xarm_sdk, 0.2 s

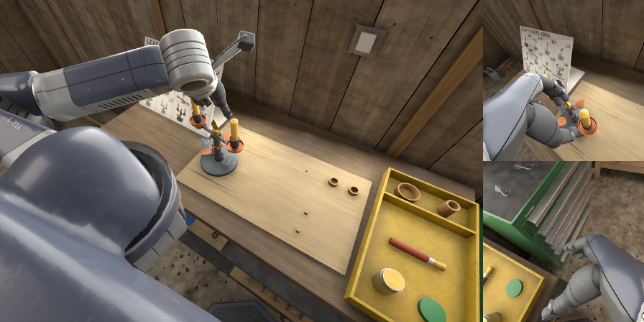R 288 -406 204, 51 47 -72, 33 -88 -34, 96, tips 15 -12 123, 21 106 124, 4 106 125, -13 107 122, -28 104 102. L 401 384 334, 32 -15 -94, -42 -91 0, 44, tips 15 -17 124, 23 -76 125, 6 -76 125, -10 -40 66, -21 -39 60. Base. Head 41 51. Camera 89 51 690, 47 41 -78, 66 -75 0
right.set_servo_cartesian([287.6, -405.6, 204.4, -154.7, -36.9, 4.7])
right.set_gripper_position(850)
right.move_thumb(14.9, -12.0, 123.1)
right.move_index(21.1, 105.6, 124.2)
right.move_middle(3.9, 106.3, 125.3)
right.move_ring(-12.6, 106.7, 121.6)
right.move_little(-28.2, 104.4, 102.2)
left.set_servo_cartesian([401.2, 384.2, 334.1, 180.0, -20.6, -24.6])
left.set_gripper_position(391)
left.move_thumb(15.1, -17.1, 124.3)
left.move_index(23.4, -76.2, 125.3)
left.move_middle(6.5, -76.2, 124.9)
left.move_ring(-9.8, -40.4, 65.8)
left.move_little(-21.4, -38.7, 59.7)
base.move(0.0, 0.0, 0.0)
head.move(41.0, 51.5)

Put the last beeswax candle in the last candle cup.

right.set_servo_cartesian([287.8, -405.6, 204.4, -154.7, -36.9, 4.7])
left.set_servo_cartesian([382.1, 374.1, 363.0, 179.8, -20.5, -24.6])
left.set_gripper_position(389)
left.move_thumb(15.3, -17.1, 124.3)
left.move_ring(-9.9, -40.4, 65.9)
left.move_little(-21.2, -38.7, 59.8)
head.move(40.9, 51.5)
